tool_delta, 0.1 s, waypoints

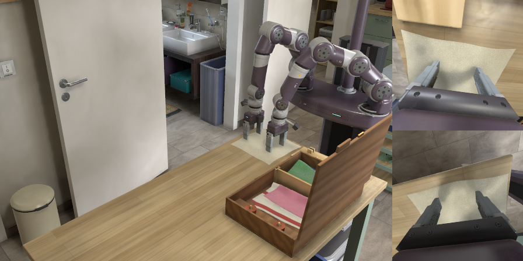R 277 927 1685, 0 100 -1, 77 1 64, 82. L 369 929 1574, -1 100 0, -77 -1 -64, 83. Base. Camera 953, 0 47 88, 100 0 0

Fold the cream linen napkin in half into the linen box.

R500500507500500500500 L501500507501500499500 B500500500
